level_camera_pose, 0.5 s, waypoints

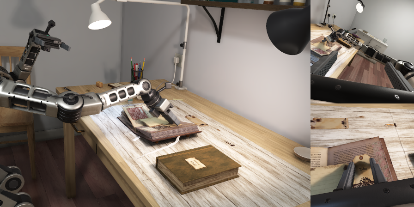R 111 458 1096, 69 71 16, 48 -28 -83, 34. L -426 212 1280, 65 7 -76, -73 -24 -65, 110. Camera 516, 2 33 94, 100 -7 0
R528615524569571516548472417034 L394553570565507424427476435110

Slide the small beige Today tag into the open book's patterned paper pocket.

R529611527570569517548472417027
